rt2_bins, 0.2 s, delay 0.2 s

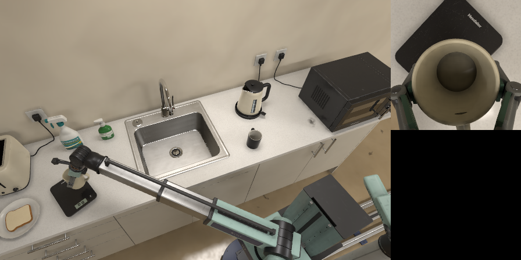R 782 -682 145, 45 -21 -87, -43 -90 -1, 77. Base. Camera 483 91 1246, -27 -56 -79, -90 43 0

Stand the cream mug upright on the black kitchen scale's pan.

0 137 125 112 128 128 128 76 128 128 128
